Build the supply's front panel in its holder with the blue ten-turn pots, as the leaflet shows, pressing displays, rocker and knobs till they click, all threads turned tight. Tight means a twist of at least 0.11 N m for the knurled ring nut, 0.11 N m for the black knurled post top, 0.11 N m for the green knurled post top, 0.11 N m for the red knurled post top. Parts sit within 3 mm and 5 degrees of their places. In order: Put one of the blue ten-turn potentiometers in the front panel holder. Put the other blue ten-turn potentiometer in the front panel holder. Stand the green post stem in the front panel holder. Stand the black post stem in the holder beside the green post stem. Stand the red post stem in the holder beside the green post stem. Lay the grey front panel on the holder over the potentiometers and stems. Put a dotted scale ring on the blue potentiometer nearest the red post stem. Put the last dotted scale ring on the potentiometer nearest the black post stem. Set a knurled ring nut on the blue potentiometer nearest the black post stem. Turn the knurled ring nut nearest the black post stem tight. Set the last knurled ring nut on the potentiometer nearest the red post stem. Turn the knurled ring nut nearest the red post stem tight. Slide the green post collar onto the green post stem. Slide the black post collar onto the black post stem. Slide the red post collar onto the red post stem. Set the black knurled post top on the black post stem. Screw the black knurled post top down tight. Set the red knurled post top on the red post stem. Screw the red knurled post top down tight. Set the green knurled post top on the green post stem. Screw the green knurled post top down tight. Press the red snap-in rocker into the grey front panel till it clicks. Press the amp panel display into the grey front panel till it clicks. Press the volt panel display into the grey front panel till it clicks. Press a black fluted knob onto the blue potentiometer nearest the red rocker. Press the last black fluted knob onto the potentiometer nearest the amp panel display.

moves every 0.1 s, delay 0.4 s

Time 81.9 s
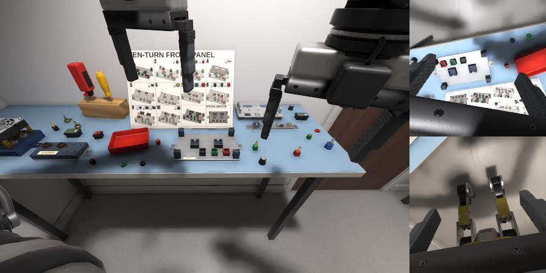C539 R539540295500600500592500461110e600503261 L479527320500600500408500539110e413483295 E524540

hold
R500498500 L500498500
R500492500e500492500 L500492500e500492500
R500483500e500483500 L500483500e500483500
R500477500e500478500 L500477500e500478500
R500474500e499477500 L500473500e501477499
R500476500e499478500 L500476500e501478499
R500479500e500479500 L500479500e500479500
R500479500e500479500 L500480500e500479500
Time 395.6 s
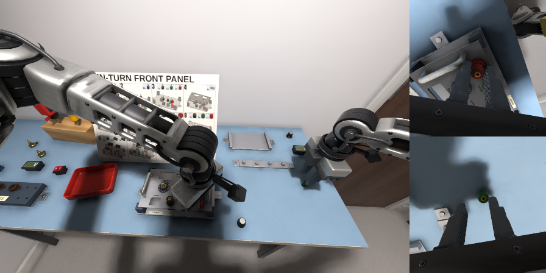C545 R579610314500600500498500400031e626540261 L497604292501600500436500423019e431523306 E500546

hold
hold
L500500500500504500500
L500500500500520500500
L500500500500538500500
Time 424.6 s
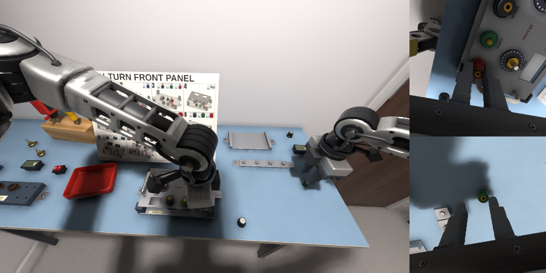C545 R579609314500600500498500400031e626540261 L497604292500600500502500600019e432521306 E500546

L500500500501445500500e500501500
L500500500500445500500
L500500500500445500500
L500500500500445500500
L500500500501445499500
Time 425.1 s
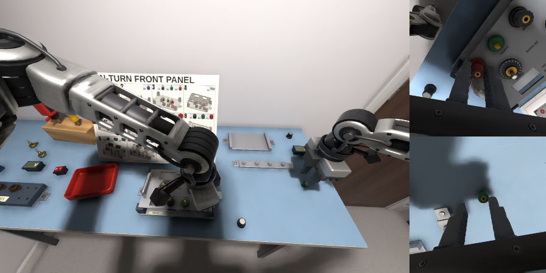C545 R579610314500600500498500400031e626540261 L497605292499600500436499577019e432522306 E500546

L500499500501445499500e500501499
L500500500500445500500
L500500500500445500500
L500500500500445500500
L500500500500457500500
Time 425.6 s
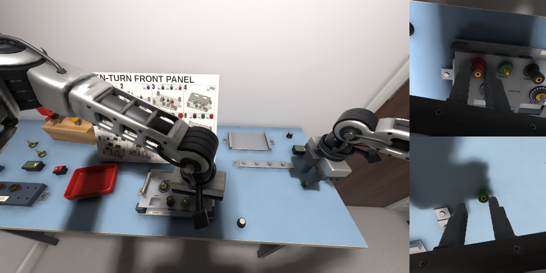C545 R579610314500600500498500400031e626540261 L497604292500600500400500495019e431523306 E500546

L500500500500479500500
hold
hold
L500500500500500500487
hold
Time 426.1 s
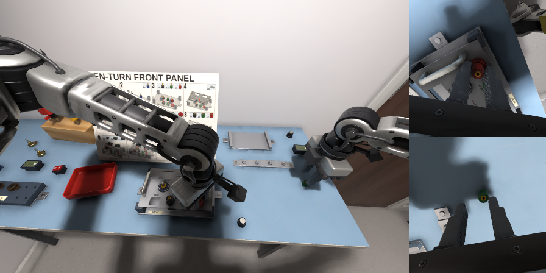C545 R579609314500600500498500400031e626540260 L497604292499600500434499425019e431525306 E500546

hold
hold
L500500500500504500500
L500500500500523500500
L500500500500544500500
L500500499500553500500e503492500
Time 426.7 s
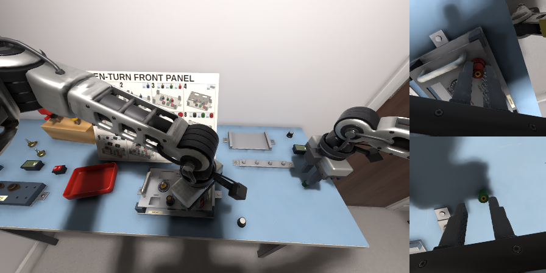C545 R579609314500600500498500400031e626540261 L497604292499600500434499425014e431525306 E500546

L500500500500491500500
hold
hold
hold
hold
